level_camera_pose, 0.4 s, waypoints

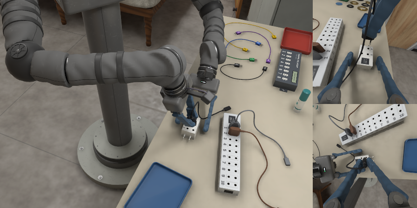R 104 663 562, 33 93 14, -35 25 -90, 13. L 120 741 607, -29 59 -76, -93 0 36, 78. Camera 762, 0 73 68, 100 0 0
R526666390533593514465525410013 L530685402471559424407500536078

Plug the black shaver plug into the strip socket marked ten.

R526666390533593514465525410000 L530683403471559424407500536078
